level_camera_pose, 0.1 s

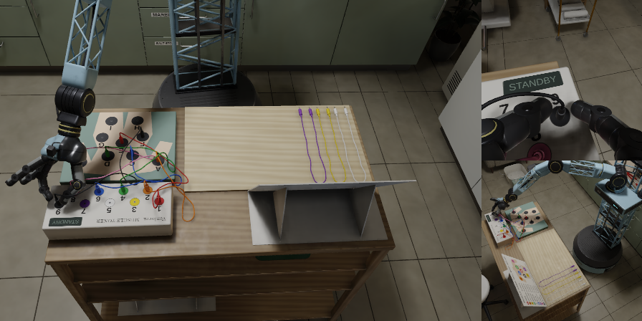R -464 1071 661, -19 67 -71, -97 -4 22, 21, tips 0 -23 176, 30 125 157, 0 21 178, -30 121 160. Base. Camera 1970, 5 80 60, 100 -6 0
R384768415481567429403496522021t500500500i500500500m500500500r500500500 B500500500

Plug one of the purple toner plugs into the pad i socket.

R384767415481567429403496522020t500501500m500498500r500504496
